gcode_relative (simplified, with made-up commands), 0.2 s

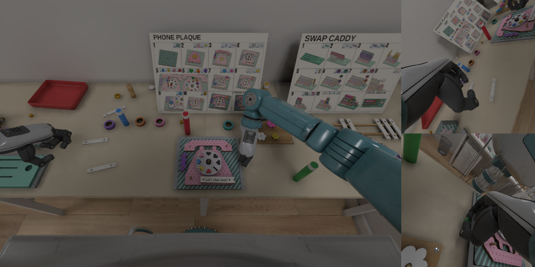R 410 -159 781, 0 0 -100, -96 28 0, 3, tips 18 33 106, 18 58 108, 7 44 67. L 345 384 947, 0 1 -100, -86 50 0, 12, tips 17 -27 106, 18 -66 108, 6 -43 74. Base. Head 0 57. Camera 125 0 1387, 54 0 -84, 0 -100 0

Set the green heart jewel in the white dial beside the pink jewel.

T1 G91 G1 X-0.1 Y1.0 Z8.8 A0.0 B0.0 C-0.7 S0.0
T1 M100 (middle) 0.0 0.0 -1.5
